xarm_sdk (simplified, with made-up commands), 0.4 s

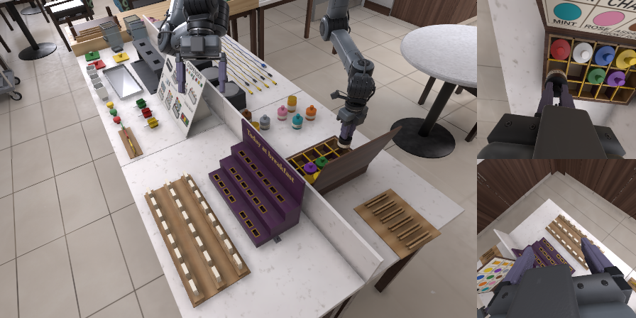R 571 -180 508, 65 0 -76, 0 -100 0, 94. L 339 288 146, 0 0 -100, 51 -86 0, 16. Base. Camera 1192 -8 922, -67 -10 -73, -8 99 -6
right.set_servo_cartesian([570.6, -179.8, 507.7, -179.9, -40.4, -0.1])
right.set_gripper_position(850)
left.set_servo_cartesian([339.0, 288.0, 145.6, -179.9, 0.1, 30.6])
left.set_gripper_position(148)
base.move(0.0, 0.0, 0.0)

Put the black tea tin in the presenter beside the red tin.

right.set_servo_cartesian([570.7, -180.0, 507.9, -179.9, -40.3, -0.1])
left.set_servo_cartesian([348.4, 293.0, 131.5, -179.9, 0.1, 33.6])
left.set_gripper_position(0)
